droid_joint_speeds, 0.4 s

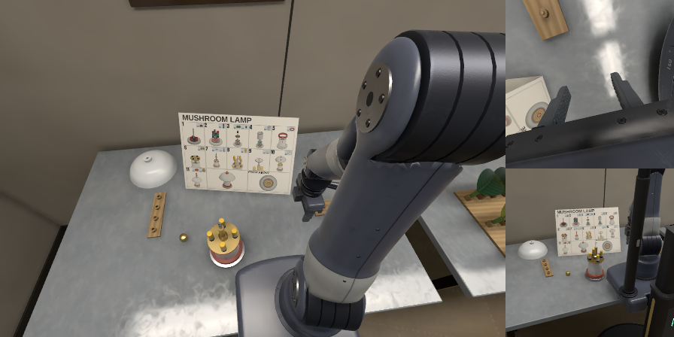R joints 12 19 127 1 35 -103, 308 -53 125, 0 1 -100, -100 0 0, 62. Torso joints 512. Base. Head -7 53. Camera 14 144 750, 60 -7 -80, -12 -99 0

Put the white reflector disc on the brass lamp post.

[0.65, 0.45, -0.40, 0.00, -0.05, -0.65, 0.43, 0.000, 0.000, 0.000, 0.000, 0.00, 0.00]
